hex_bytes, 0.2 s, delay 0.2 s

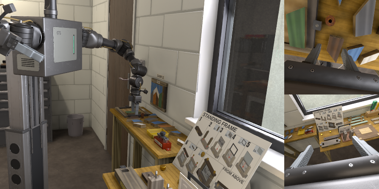R -312 77 825, 84 50 23, 30 -7 -95, 110. L -25 500 1750, 0 100 0, 38 0 -93, 57. Base. Camera 558, 1 21 98, 100 -5 0

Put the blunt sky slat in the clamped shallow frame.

8008008008008008000007C191483F8008008007A8800800800
